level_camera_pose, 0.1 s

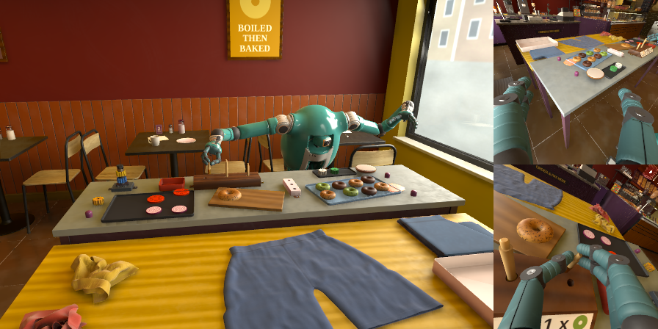R -186 526 1542, -9 36 -93, -88 -46 -9, 4, tips 0 -11 145, 12 10 146, -12 11 146. L 942 425 1953, -47 32 -82, -87 -1 49, 126, tips 0 75 145, 12 -74 147, -12 -74 147. Base. Camera 1514, 0 33 94, 100 0 0
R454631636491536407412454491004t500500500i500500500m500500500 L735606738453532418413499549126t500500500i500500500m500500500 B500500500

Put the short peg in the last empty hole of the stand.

R453633636490537407412454491000t500505498i500497499m500495498 L736606738
